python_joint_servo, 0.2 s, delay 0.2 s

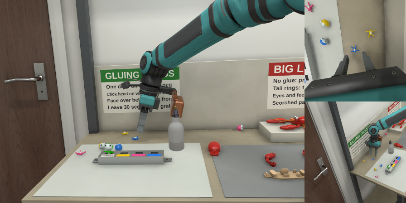R joints -19 8 103 15 61 116, 695 273 847, 6 26 -96, 97 -23 0, 40. Camera -199 451 1122, 95 -24 -20, -25 -97 -5
arm.servo_j([-0.333, 0.138, 1.804, 0.266, 1.064, 2.016])
arm.gripper.move(0.040)

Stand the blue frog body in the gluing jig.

arm.servo_j([-0.332, 0.139, 1.807, 0.272, 1.059, 2.016])
